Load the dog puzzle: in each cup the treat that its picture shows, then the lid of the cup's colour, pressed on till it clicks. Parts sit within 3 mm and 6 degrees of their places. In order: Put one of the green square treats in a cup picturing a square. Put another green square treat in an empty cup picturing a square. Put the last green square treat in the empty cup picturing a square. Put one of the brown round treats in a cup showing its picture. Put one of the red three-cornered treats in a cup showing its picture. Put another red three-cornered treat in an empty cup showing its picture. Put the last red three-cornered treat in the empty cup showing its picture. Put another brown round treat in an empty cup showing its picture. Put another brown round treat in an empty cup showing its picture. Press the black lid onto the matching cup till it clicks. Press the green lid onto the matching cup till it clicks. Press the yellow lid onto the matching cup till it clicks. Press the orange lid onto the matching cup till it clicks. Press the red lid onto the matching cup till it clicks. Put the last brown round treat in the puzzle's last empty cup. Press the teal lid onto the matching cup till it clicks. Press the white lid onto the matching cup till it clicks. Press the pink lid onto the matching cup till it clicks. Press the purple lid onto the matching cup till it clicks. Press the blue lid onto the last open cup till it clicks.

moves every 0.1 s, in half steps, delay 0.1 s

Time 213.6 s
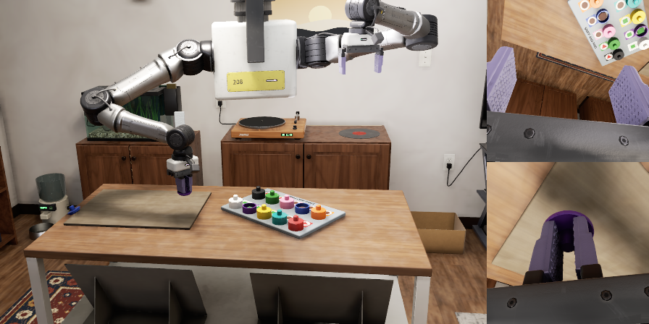C518 R453653654500600500423500436015e378589681 L585557632500600500400500494094e645533683

R614500505e583556434
R615500508501500498500e589554439
R614500507
R614506505
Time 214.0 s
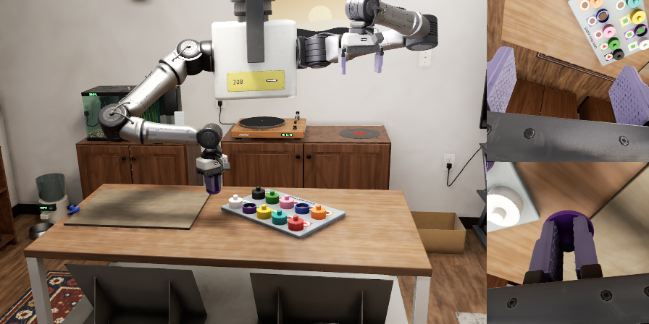C518 R477653655500600500423500436015e396600668 L585557632500600500400500494094e645533683

R612514506
R599530506
R580542504
R549546502
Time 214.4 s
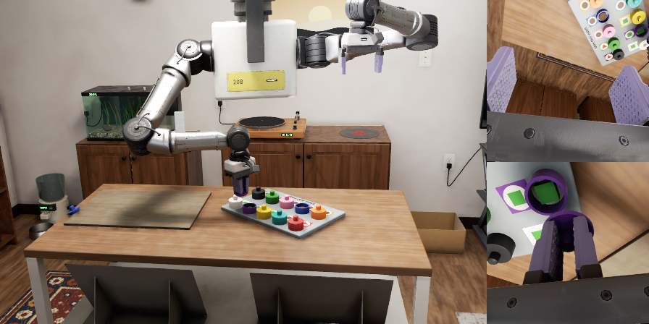C518 R497659656500600500423500436015e416609662 L585557632500600500400500494094e645533683

R521540502
R504524500
hold
hold
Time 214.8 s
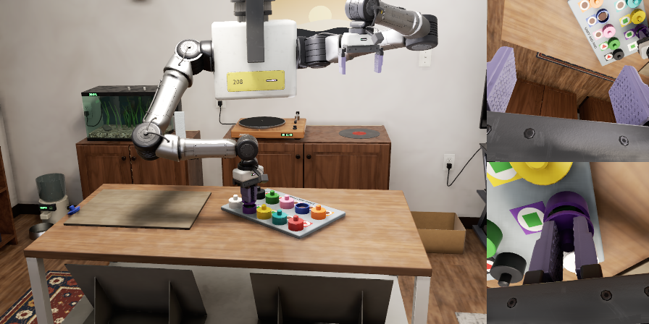C518 R500664657500600500423500436015e419612663 L585557632500600500400500494094e645533683

hold
R499506502
R501516503
R501524503
R501524503
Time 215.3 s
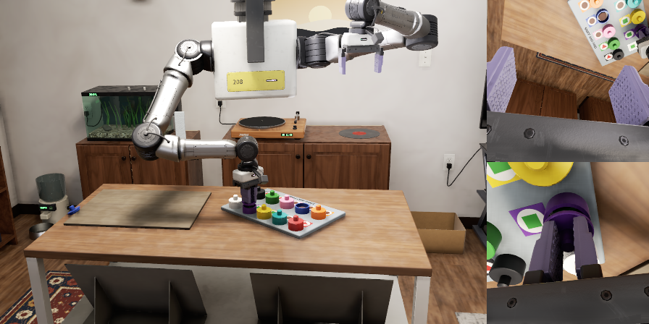C518 R500666657500600500423500436015e419613663 L585557632500600500400500494094e645533683

R500522500
R500520500
R499524502
R500524500
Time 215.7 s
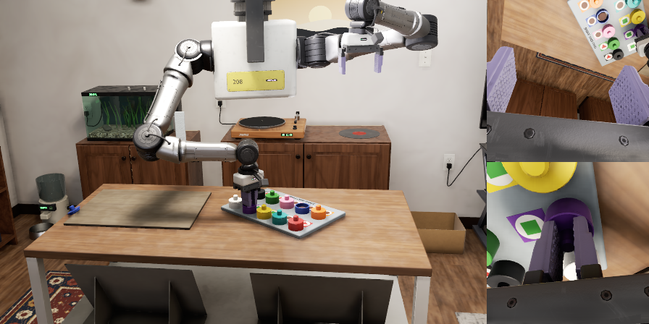C518 R500668657500600500423500436015e419613664 L585557632500600500400500494094e645533683

R500524500
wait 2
R500514500
R500506500500500500514
R500504500
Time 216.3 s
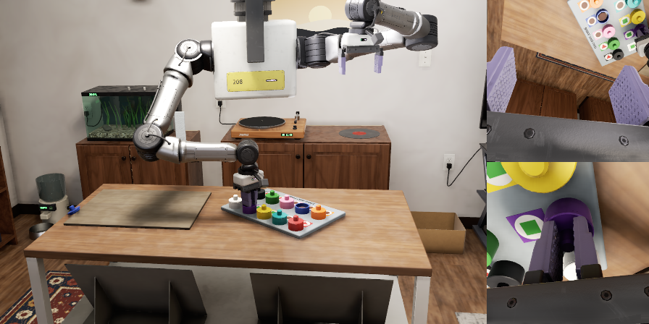C518 R500668657500600500423500436015e419613664 L585557632500600500400500494094e645533683

hold
hold
hold
hold
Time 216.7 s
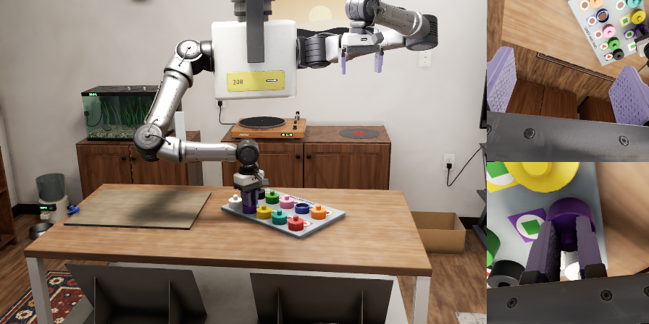C518 R501668658500600500423501436028e420614664 L585557632500600500400500494094e645533683

hold
hold
R492484499
R486462498497500501506
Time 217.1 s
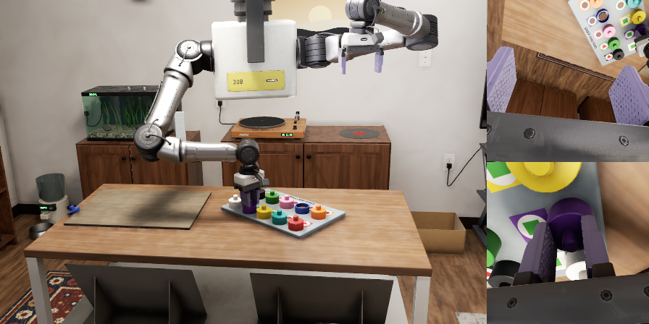C518 R500666657500600500423500436029e419613664 L585557632500600500400500494094e645533683

R465440501499500497500
R442436505500498496500
R411450507499498493500
R397470510499498493500
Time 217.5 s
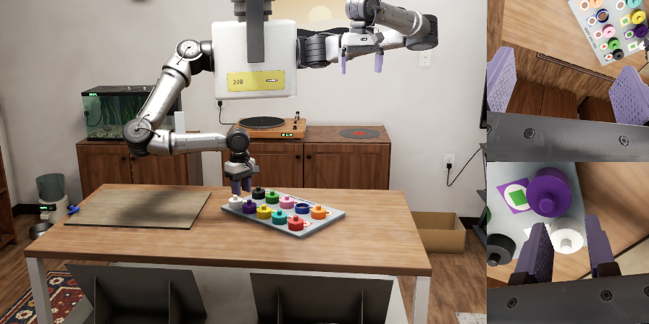C518 R486655658504600499423502436034e406606665 L585557632500600500400500494094e645533683

R388486511499498493500
R388494511499498493500
R386500510499498491500
R386500510499498491500
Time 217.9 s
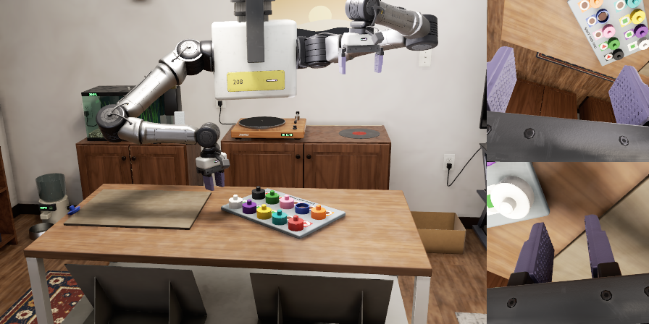C518 R463654660510599498425506434034e383595679 L585557632500600500400500494094e645533683

R386500510499498493500e411418576
R388500511499498493500
R387500508499498493500
R386502510500498494500
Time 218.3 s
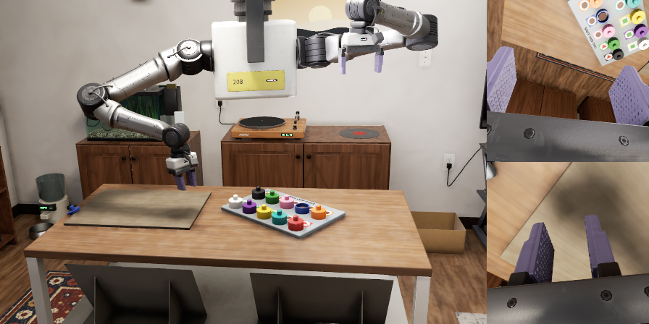C518 R439653663515599497426509433034e366578695 L585557632500600500400500494094e645533683

R386500510499498493500
R386500510499498493500
R384500509499498493500
R387500508499498491500
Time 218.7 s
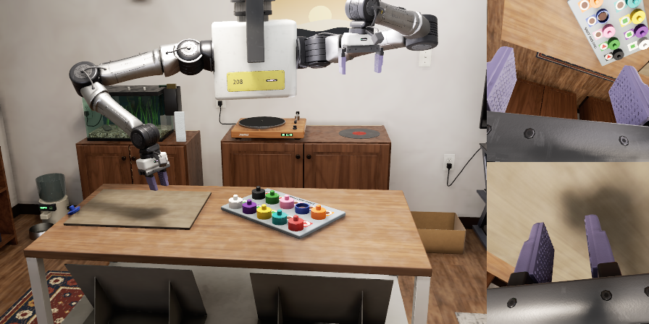C518 R418653665520598496428512432034e358562711 L585557632500600500400500494094e645533683

R386500510497498490500
R386498510497498492500
R388500511499498493500
R387500508499498493500
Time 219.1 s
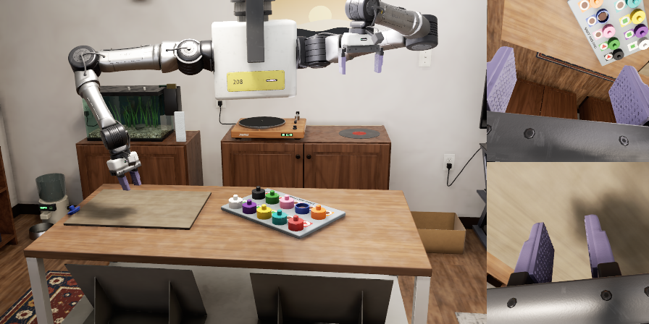C518 R391653667527596495429516431034e357550720 L585557632500600500400500494094e645533683

R389500509499498493500
R388500511499496493500
R387500512499496493500
R389500509497498492500
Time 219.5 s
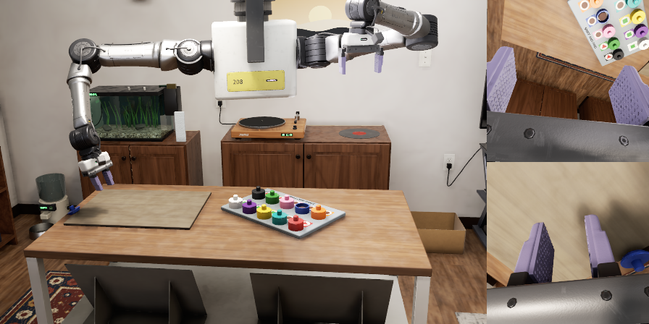C518 R371653669531595495431519430034e357546723 L585557632500600500400500494094e645533683

R386504510497498492500
R389510507499498493500
R405526507499498493500
R424542506498498495500
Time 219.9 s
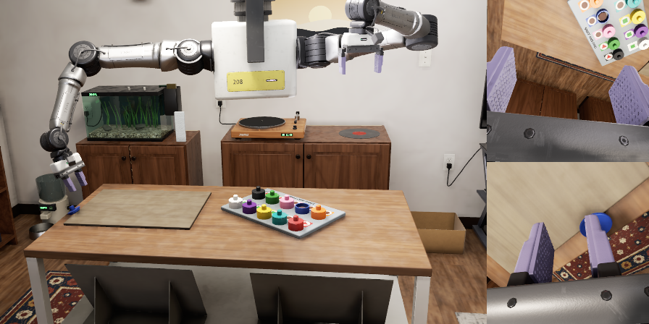C518 R348655671536593493433521429034e357551721 L585557632500600500400500494094e645533683

R455548503499498497500
R482542501499498497500
R498526499
hold
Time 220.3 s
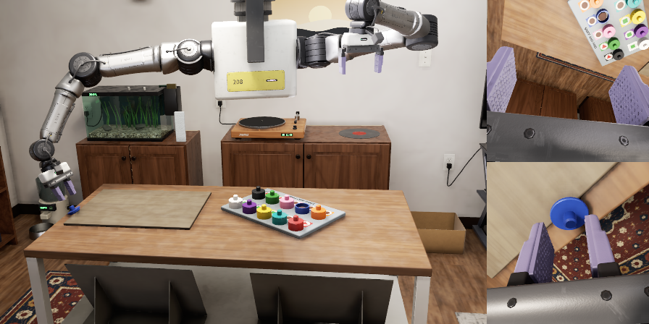C518 R342664671539592493434522428034e357559716 L585557632500600500400500494094e645533683

hold
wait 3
R502500501
hold
hold
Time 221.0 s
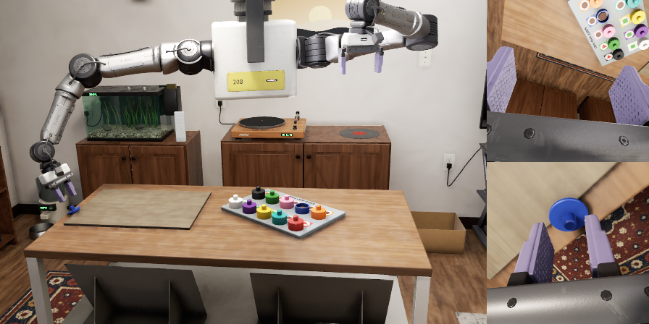C518 R342664671539592493434522428034e357559716 L585557632500600500400500494094e645533683

hold
R499506502498496499500
R498514506494490498500
R499524508491482494500
R501530507489478491500
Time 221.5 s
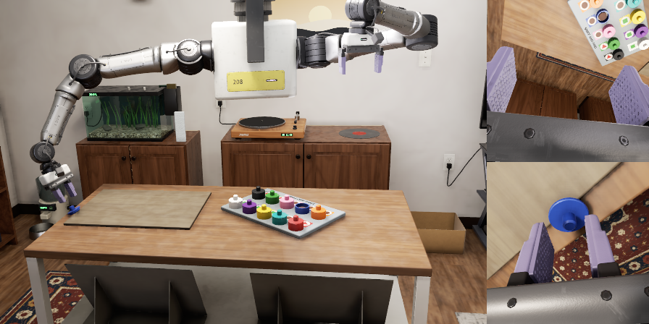C518 R342666672541591493440521423034e358561714 L585557632500600500400500494094e645533683

R505534504488480493500
R510534502490484494500
R511530500494490498500
R512524498498496499500e506514485
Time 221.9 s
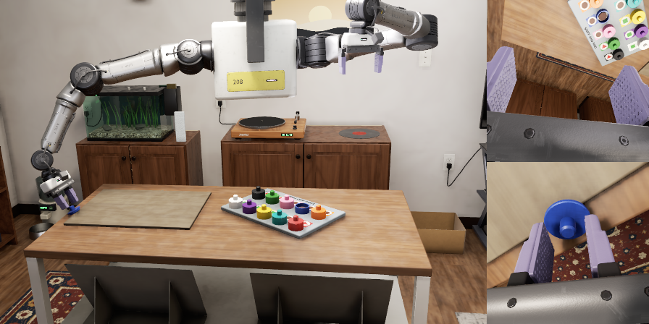C518 R343672673546588491450518415034e359568711 L585557632500600500400500494094e645533683

R507514499
hold
hold
hold
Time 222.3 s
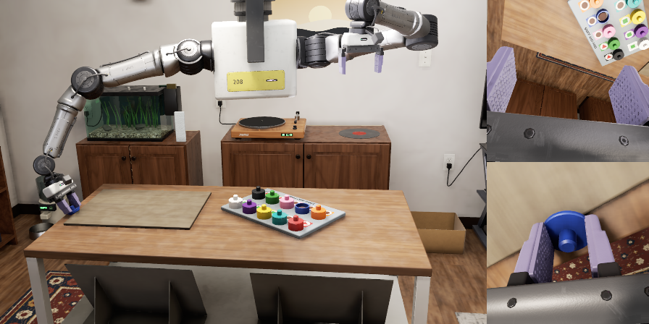C518 R344675673546588492451517415034e360569710 L585557632500600500400500494094e645533683

R500500500500500500474
hold
hold
hold
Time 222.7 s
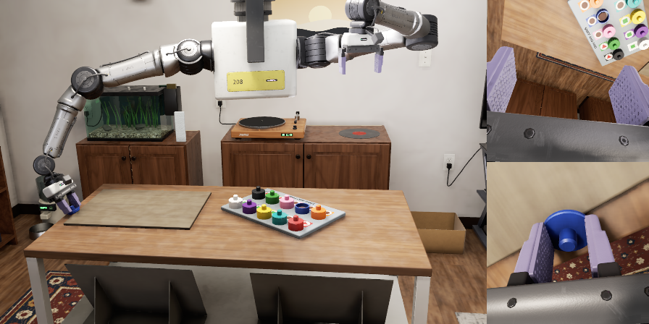C518 R344675673546588492451517415029e360569710 L585557632500600500400500494094e645533683

hold
hold
hold
hold
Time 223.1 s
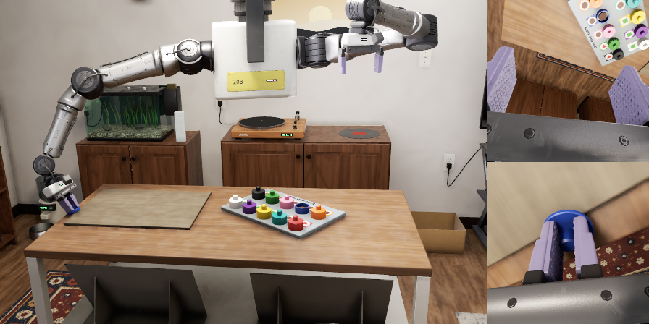C518 R344675673546588492451517415015e360569710 L585557632500600500400500494094e645533683

R497480501
R495458502
R497432501501500503500
R513418501500500504500
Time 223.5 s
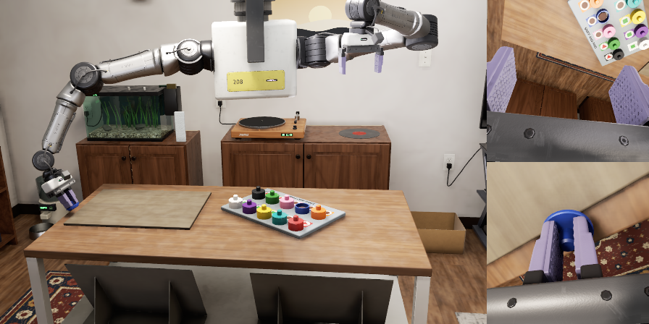C518 R344667673545589492451517415015e358562714 L585557632500600500400500494094e645533683

R542418498500500504500
R571434494500500504500
R597462490502500505500
R606482489501500507500
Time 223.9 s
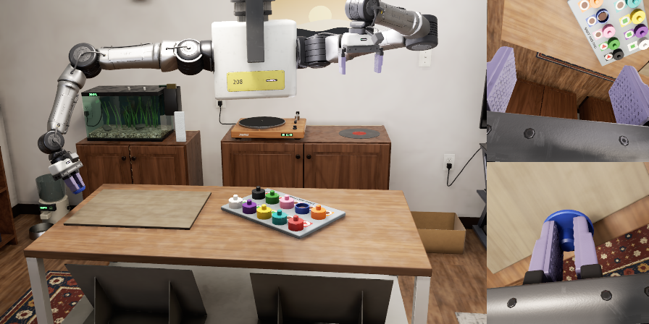C518 R360653671540591493449515415015e357548724 L585557632500600500400500494094e645533683

R610494491502500505500
R610498491500500504500
R610500489500500504500
R610502489501500507500
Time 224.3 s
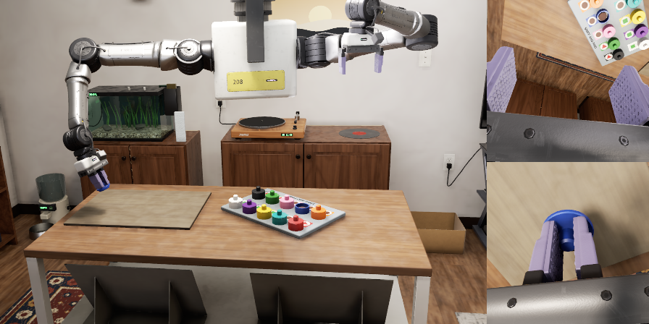C518 R383653669536593493449513415015e357546724 L585557632500600500400500494094e645533683

R610502491501500507500
R610500491501502507500
R610500491501502507500
R609500488501500507500
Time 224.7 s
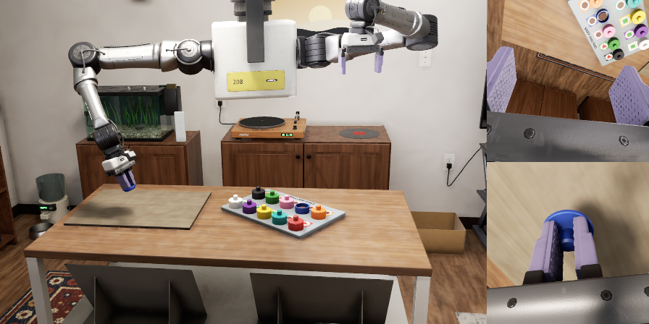C518 R403653667532595494448512415015e357551719 L585557632500600500400500494094e645533683

R609502488501500507500
R609500488501500507500
R610500491501500507500
R608500490501500507500e523570438
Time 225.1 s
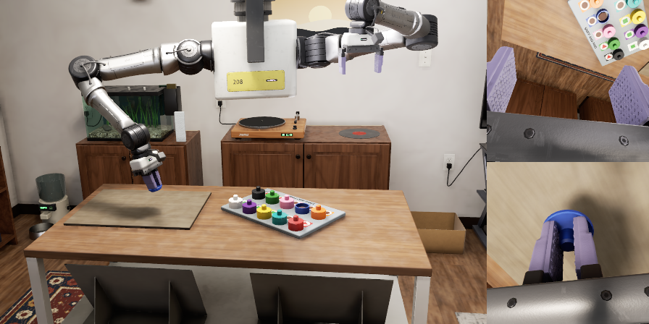C518 R428653665526596495448510415015e359565710 L585557632500600500400500494094e645533683

R610500489502502505500
R609500488501502507500
R610502491501500507500
R610500489500500506500
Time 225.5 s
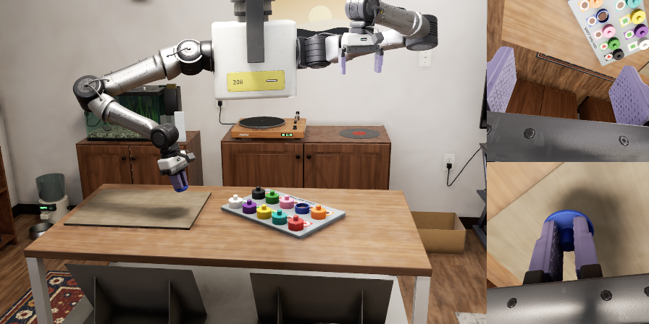C518 R448653663522598496447508416015e367581695 L585557632500600500400500494094e645533683

R610500491501500507500
R610500491501500507500e584572420
R610500491501500507500
R609500488501500507500
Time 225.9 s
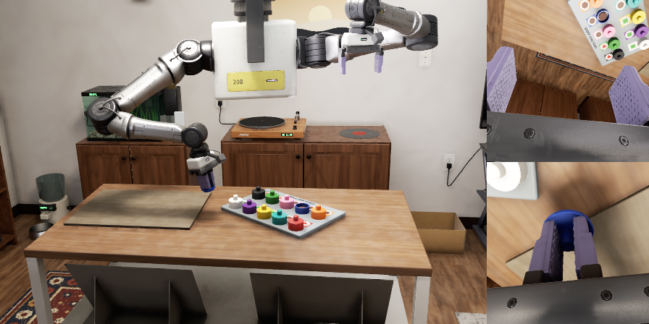C518 R471653660517599497447506416015e384597678 L585557632500600500400500494094e645533683

R610502491501500507500
R608500490500500506500
R608500490501500507500
R610500491501500507500
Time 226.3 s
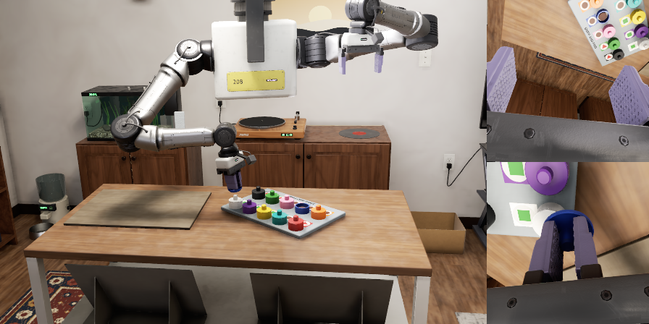C518 R494653658511599498446504416015e407608666 L585557632500600500400500494094e645533683

R610500489502500505500
R610500491500500504500
R608500490500500506500
R610500491500500506500
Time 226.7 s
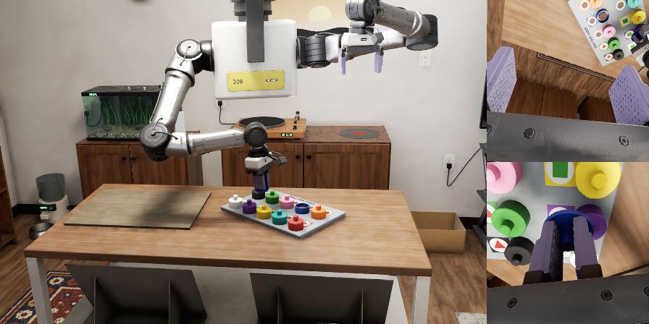C518 R520653655506600499446502416015e432613658 L585557632500600500400500494094e645533683

R609506488501500507500
R605514491501500507500
R592530492
R574542493500500504500
